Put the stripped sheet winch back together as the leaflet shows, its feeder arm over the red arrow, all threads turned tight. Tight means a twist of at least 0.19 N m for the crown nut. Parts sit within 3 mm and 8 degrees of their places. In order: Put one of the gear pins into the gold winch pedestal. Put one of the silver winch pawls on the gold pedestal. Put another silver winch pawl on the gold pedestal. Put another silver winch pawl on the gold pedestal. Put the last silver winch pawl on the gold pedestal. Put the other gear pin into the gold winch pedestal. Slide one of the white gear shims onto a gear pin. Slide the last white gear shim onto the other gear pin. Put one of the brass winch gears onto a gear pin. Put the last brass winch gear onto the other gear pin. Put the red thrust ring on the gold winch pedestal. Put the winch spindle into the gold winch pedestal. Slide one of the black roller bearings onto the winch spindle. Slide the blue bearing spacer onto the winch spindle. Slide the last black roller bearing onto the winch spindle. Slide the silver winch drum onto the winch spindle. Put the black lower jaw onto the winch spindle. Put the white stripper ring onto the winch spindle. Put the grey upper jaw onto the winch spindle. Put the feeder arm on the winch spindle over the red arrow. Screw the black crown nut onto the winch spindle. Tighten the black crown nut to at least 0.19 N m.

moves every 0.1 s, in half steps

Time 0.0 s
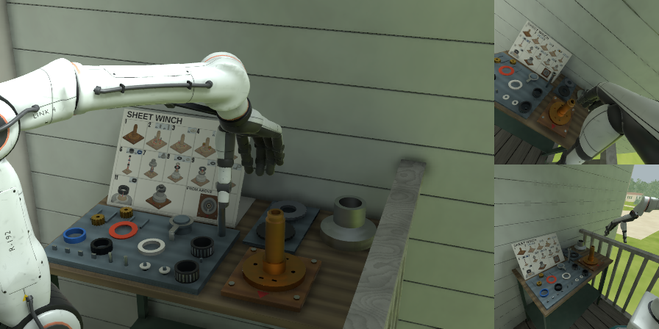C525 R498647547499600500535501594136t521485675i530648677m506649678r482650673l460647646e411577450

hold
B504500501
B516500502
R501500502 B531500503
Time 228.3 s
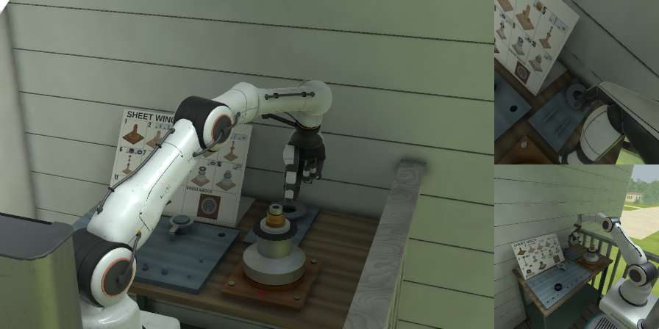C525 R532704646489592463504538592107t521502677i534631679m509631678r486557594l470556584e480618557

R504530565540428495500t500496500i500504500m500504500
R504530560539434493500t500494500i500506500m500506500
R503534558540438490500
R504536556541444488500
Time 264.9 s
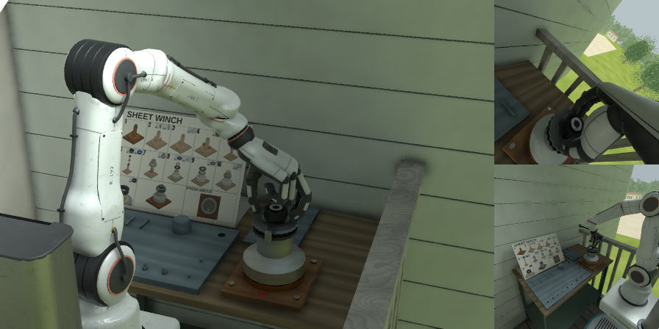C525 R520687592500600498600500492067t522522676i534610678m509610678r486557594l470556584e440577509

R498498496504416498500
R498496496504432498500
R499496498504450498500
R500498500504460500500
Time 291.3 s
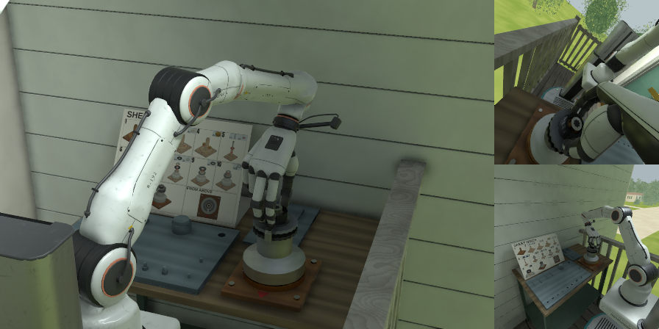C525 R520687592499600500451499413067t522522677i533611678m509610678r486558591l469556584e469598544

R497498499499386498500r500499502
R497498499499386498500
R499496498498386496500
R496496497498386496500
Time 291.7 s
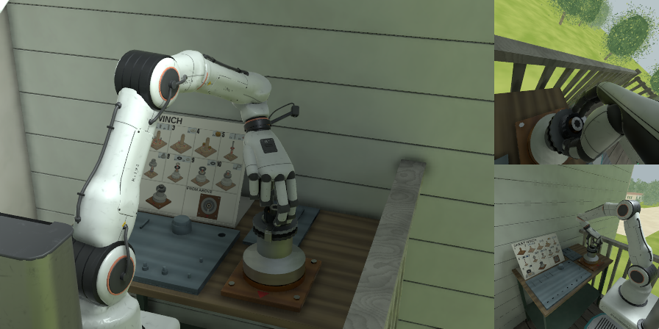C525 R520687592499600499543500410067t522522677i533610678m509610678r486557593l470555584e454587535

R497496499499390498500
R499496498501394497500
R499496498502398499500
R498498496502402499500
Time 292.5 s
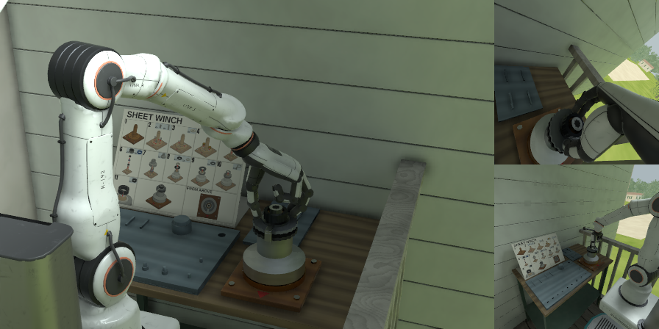C525 R519687592500600499595501531067t522522677i533610678m509610678r486557593l470555584e437577502

R499498498504456498500
R501498497502462499500
R501498497503464501500
R502498499503468501500
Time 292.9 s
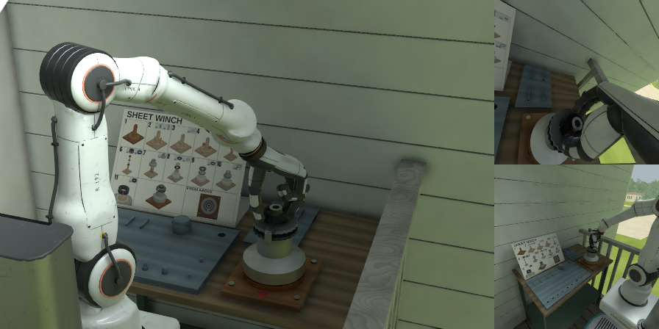C525 R519687592500600499581500559067t522522677i533610678m509610678r486557593l470555584e435576499

R501498497502470499500
R501498497502470499500
R501498497503470501500
R502498499501470502500
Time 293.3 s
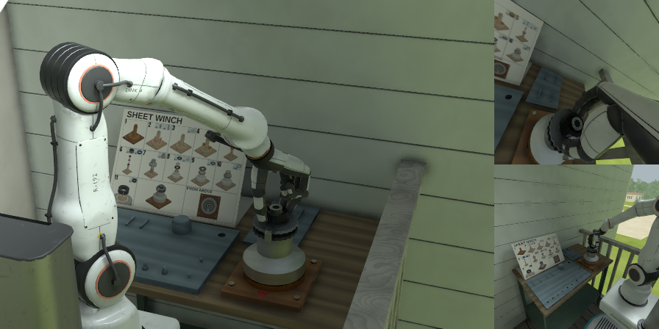C525 R519687592501600500565500576067t522522677i533610678m509610678r486557593l470555584e435576499

R502498499501470502500
R500500500501466502500
R500498500503462501500
R500498500503460501500
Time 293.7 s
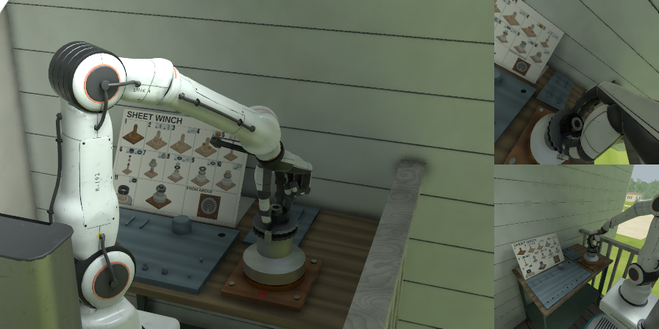C525 R519687592501600500543500590067t522522677i533610678m509610678r486557593l470555584e438577501

R499500498501456502500
R500498500501448502500
R500498500501440502500
R502500499501436502500
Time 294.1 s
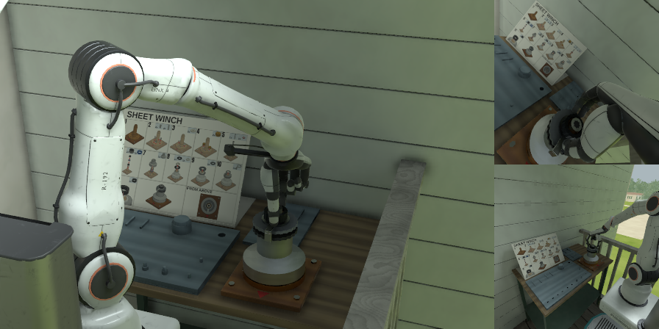C525 R519687592501600501505499600067t522522677i533610678m509610678r486557593l470555584e446578506

R502502499499424503500
R500500500499410503500
R499500498497402504500t500505500i500496500m500495500
R501500497497396504500
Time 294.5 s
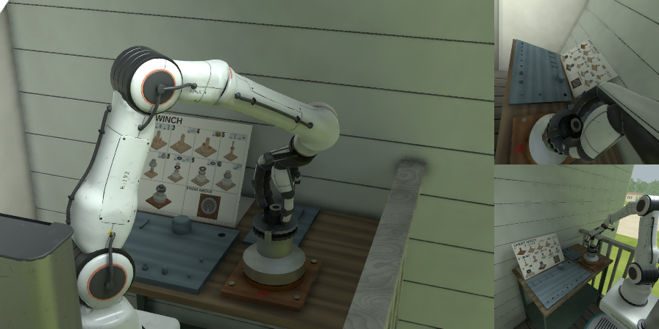C525 R519686592501600502443500582064t522523677i533609678m509609678r486557593l470555584e461583515

R501502497496406506500t500505500i500495500m500495500
R499502498495422504500t499504500i500496500m500495500
R497502499495450504500t499504500i500496500m500495500
R497500499497478504500t500504500i500496500m500495500
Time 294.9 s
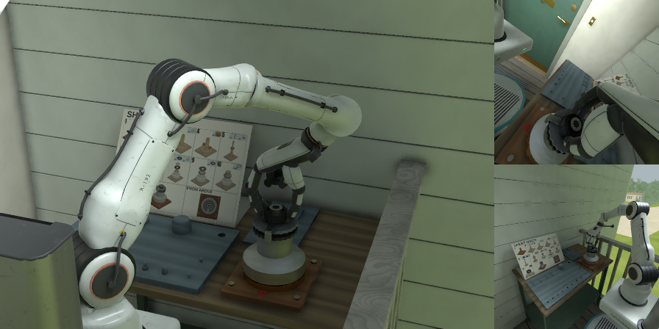C525 R520687592499600502408499538053t521528677i533603678m509602678r486557593l470555584e473591526

R499500498t500499500i500496500m500501500
Rt500502500i500501500m500499500
R498500496497514499500t500509499i500497500m500496499r500500498l501500499
R498500496497536499500t501517497i499494499m500492498r500500496l501501496
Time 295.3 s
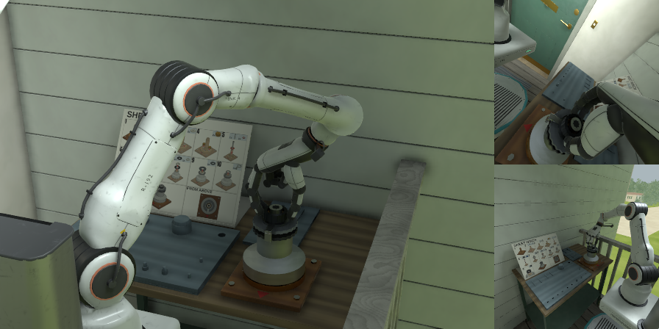C525 R520687593499600500408499540052t521529677i534603678m509602678r486557593l470555584e473591526

R498498496500562500500t502521495i499490498m500490497r500500496
R496498497500588500500r500500496l501501496
R496498497502602499500t503521496i499490498m499489497r500501496l501501497
R496496497504604498500r500501496l501501497
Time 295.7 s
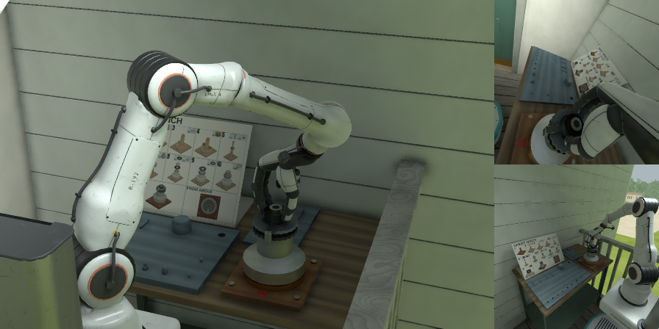C525 R520687592498600499446500584049t521530676i534601678m509600677r486557587l470557579e463583516

R496496497503598496500r500501496l500501497
R496496497503586496500
R496496497503576496500r500501496l500501497
R496496497501566497500
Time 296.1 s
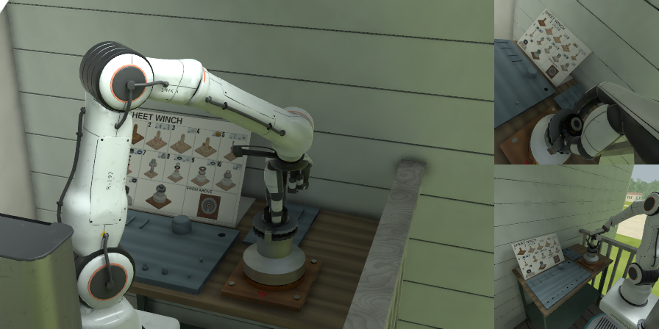C525 R520687592498600500503500600049t521530677i534601678m508600678r486558584l470558576e446578506

R497496499500556496500r500501497l500501497
R497498499500548496500r499502498
R496498497501544497500
R497498499499538498500
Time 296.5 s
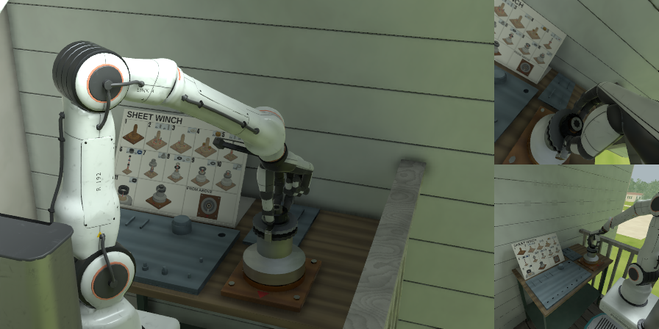C525 R520687592499600501546500589049t521531677i534601678m508600678r486560580l469559573e438577501

R497498499499534498500
R497498499499532498500
R497498499499532498500
R497498499500532500500
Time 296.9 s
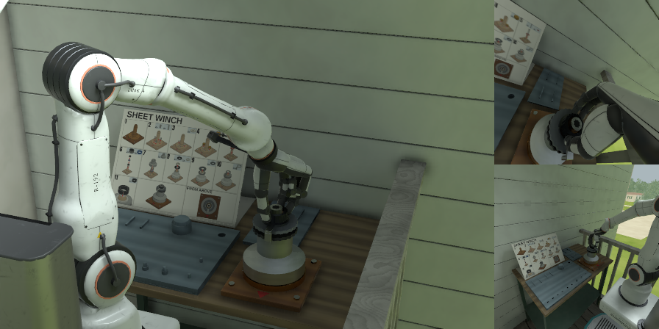C525 R520687592500600500566500575049t521531677i534601678m508601678r485560580l469559573e435576499

R497498499500530500500
R497498499499532498500
R496498500499534498500
R497498499499534498500
